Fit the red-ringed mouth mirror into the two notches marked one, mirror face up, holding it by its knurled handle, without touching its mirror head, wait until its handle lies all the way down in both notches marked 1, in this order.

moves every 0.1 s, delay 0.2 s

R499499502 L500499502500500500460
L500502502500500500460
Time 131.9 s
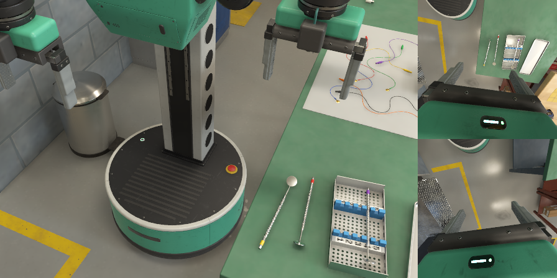C544 R440600379499600500591501459110e383583442 L543597381499600500591501459110e607558446

L501506501500500500460
R500499501 L503515500500499500460
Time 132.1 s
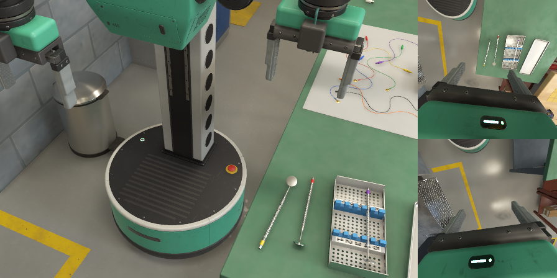C544 R440600379499600501591501459110e383583442 L543598381499600500591501459070e607558446

L506525500500499500466
L508535500500499500500
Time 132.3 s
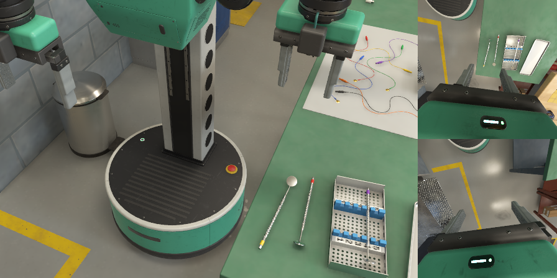C544 R440600379500600501591501459110e383583442 L544602380499600500592501460031e608560446

L510543500
L511546500500498499500
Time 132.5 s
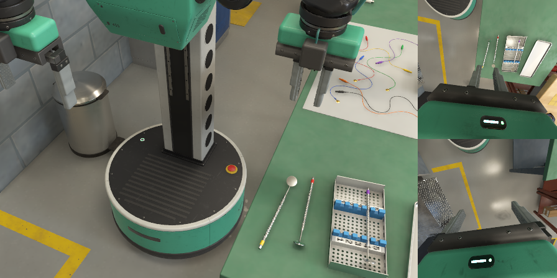C544 R440600379500600501591501459110e383583442 L545608380499600500592501461028e610566446

L511547500500497499500e508526502
L511548501e506511507
